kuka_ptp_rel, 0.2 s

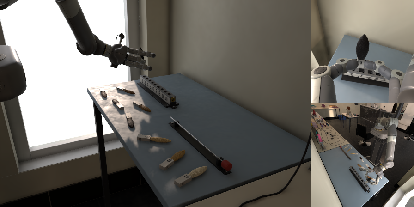R joints -50 69 -1 75 95 -59 52, 724 448 122, 90 -12 -42, -2 -97 25, 12, tips 0 -22 158, 30 125 157, 0 14 160, -30 123 159. Torso joints 890. Camera 130 -786 500, 43 81 -40, 88 -48 -2

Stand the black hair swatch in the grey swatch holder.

PTP_REL {A1 -2.53, A2 4.54, A3 -2.08, A4 -4.26, A5 0.95, A6 -5.42, A7 9.24}
GRIP(0.0)
